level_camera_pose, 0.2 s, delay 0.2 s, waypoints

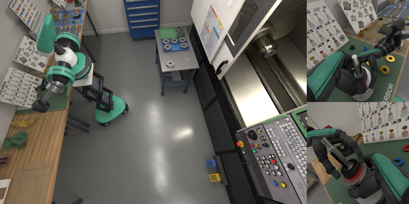R -1193 1284 809, 42 37 -83, -89 0 -45, 70, tips 15 6 124, 20 90 126, 4 91 126, -12 91 122, -27 88 110. L -1194 1236 813, 24 87 42, 88 -1 -48, 37, tips 15 -11 125, 15 -82 125, 7 -43 74, -10 -41 64, -22 -40 57. Base. Camera 1361, -2 90 43, 100 2 0
R202821452542537417411500455070t500500500i500500500m500500500r500500500l500500500 L202809453524587542588499452037t500500500i500500500m500500500r500500500l500500500 B500500500

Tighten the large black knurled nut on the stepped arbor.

R202821452542537417411500455055t502518499i500492501m500496500r500497500l500502499 L202809453500587549600500502037m500500499r500501503l501500501 B499500500
